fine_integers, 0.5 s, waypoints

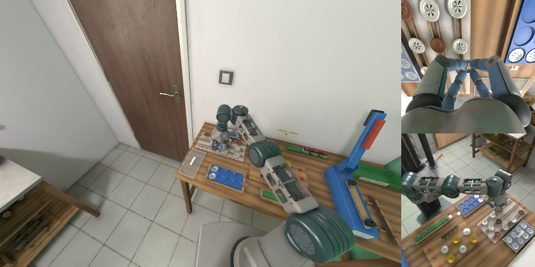R 582 141 70, 1 0 -100, -53 85 -1, 19, tips 0 -19 157, 19 0 157, 0 19 157, -19 0 158. Base. Camera 21 175 723, 71 11 -70, 15 -99 0
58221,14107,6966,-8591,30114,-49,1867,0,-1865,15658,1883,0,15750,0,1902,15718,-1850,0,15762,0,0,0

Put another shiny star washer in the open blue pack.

47450,11564,6379,-8642,30223,16,385,0,-1017,15259,336,0,14995,0,553,15020,-252,0,14962,16,0,-4
